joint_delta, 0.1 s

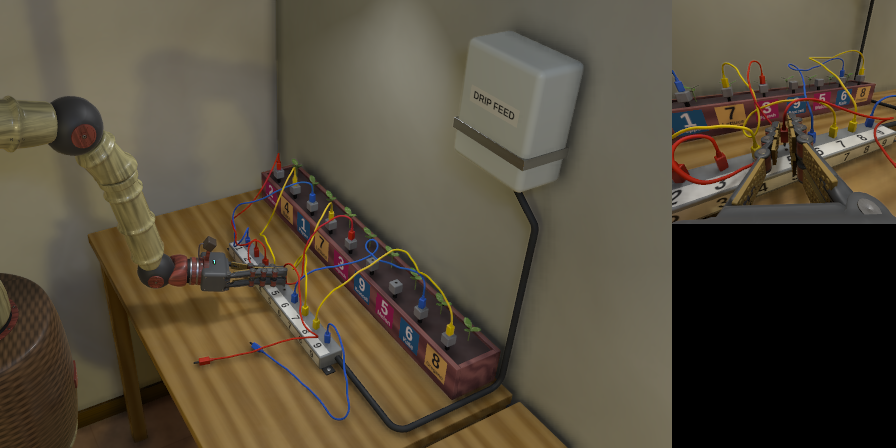R joints -22 12 85 71 -150 71 -7, 672 113 85, 98 -12 -15, -12 -99 1, 11. Torso joints 262. Base. Camera 344 -1210 1141, 28 78 -56, 95 -31 3

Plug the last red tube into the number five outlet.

R500500500500500500500489 B500500500
